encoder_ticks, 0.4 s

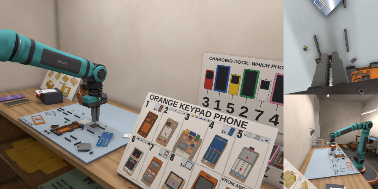R joints 0 -7 117 0 70 -88, 571 -2 65, 0 -1 -100, -100 3 0, 7. Base. Camera -113 -776 496, 77 57 -28, 61 -79 5
2049,1973,3375,2044,2840,1041,7,0,0,2048

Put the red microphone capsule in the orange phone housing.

1940,1863,3477,2049,2849,1161,7,0,0,2048
